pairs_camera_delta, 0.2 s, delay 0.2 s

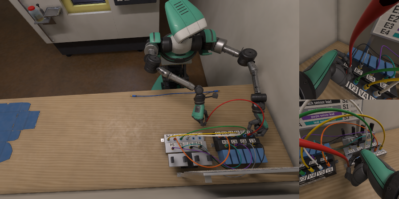R 358 147 902, 57 65 51, -55 76 -35, 0, tips 18 37 107, 20 53 108, 7 46 62, -10 43 55, -22 42 51. L 616 208 859, -44 79 42, -74 -59 33, 0, tips 18 -38 107, 21 -53 109, 6 -45 62, -10 -44 55, -22 -42 51. Base. Camera 1003, -5 -45 -89

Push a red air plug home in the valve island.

R: position x=+0 y=+0 z=+0 thumb thumb_x=+1 thumb_y=+12 thumb_z=-7 index index_x=+1 index_y=-11 index_z=-7 middle middle_x=+0 middle_y=+0 middle_z=+0 ring ring_x=-1 ring_y=+1 ring_z=+0 little little_x=+0 little_y=+0 little_z=+0 | L: position x=-4 y=+7 z=+20 thumb thumb_x=+1 thumb_y=-11 thumb_z=-7 index index_x=+0 index_y=+11 index_z=-7 middle middle_x=+0 middle_y=+0 middle_z=+0 ring ring_x=+0 ring_y=+0 ring_z=+0 little little_x=+0 little_y=+0 little_z=+0 | base forward=+0 left=+0 turn_left=+0.0
